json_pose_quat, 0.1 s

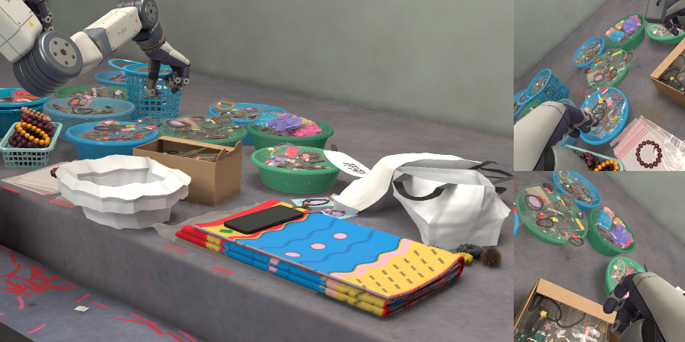R 646 -254 234, 0 0 -100, 100 4 0, 27, tips 16 18 106, 16 76 107, 6 43 74, -10 40 66, -22 39 59. L 451 -9 360, 0 0 -100, -100 0 0, 96, tips 15 12 123, 21 -106 124, 4 -106 125, -13 -107 122, -28 -104 102. Camera -678 -1662 620, 73 62 -28, 66 -75 4
{"right": {"position": [0.646, -0.254, 0.234], "rotation": [0.000, -0.693, -0.721, 0.001], "gripper": 0.027, "thumb": [0.016, 0.018, 0.106], "index": [0.016, 0.076, 0.107], "middle": [0.006, 0.043, 0.074], "ring": [-0.010, 0.040, 0.066], "little": [-0.022, 0.039, 0.059]}, "left": {"position": [0.451, -0.009, 0.360], "rotation": [0.000, -0.707, 0.707, 0.000], "gripper": 0.096, "thumb": [0.015, 0.012, 0.123], "index": [0.021, -0.106, 0.124], "middle": [0.004, -0.106, 0.125], "ring": [-0.013, -0.107, 0.122], "little": [-0.028, -0.104, 0.102]}}

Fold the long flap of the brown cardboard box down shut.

{"done": true}
